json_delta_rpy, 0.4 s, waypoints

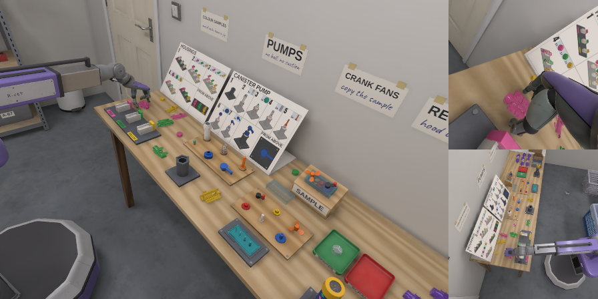R 779 -86 17, -2 -21 -98, 100 -9 0, 37, tips 15 9 122, 15 86 123, 6 37 87, -9 31 78, -18 32 70. Base. Camera -91 -1044 745, 69 35 -63, 52 -85 10

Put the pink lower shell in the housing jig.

{"arm": {"position": {"x": 0.4, "y": -0.1, "z": -1.9}, "rotation": {"roll": 0.5, "pitch": -0.2, "yaw": 0.0}, "grip": 0.33, "thumb": {"thumb_x": 0.0, "thumb_y": 5.0, "thumb_z": 0.0}, "index": {"index_x": 0.0, "index_y": -6.7, "index_z": 0.0}, "middle": {"middle_x": 0.0, "middle_y": 0.0, "middle_z": -0.7}, "ring": {"ring_x": 0.0, "ring_y": -0.2, "ring_z": -0.5}, "little": {"little_x": 0.2, "little_y": 0.0, "little_z": -0.5}}, "base": {"forward": -0.1, "left": 0.2, "turn_left": 0.0}}
